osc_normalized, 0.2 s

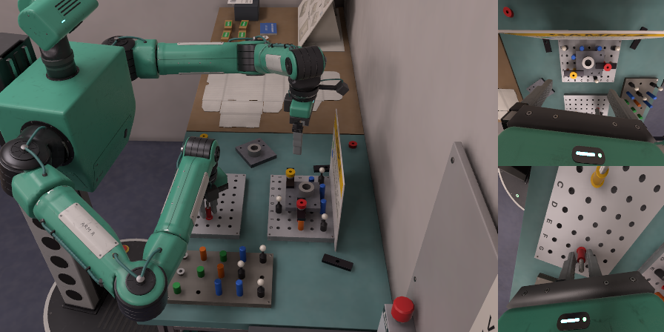R 427 -67 905, 0 0 -100, 70 72 0, 22. L 651 68 1098, 0 0 -100, 0 -100 0, 110. Camera 790 -939 1886, -20 72 -66, 97 24 -3

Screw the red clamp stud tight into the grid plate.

[-0.002, 0.002, 0.003, -0.003, -0.001, 0.687, 0.48, 0.000, 0.000, 0.000, 0.000, 0.000, 0.000, -1.00]
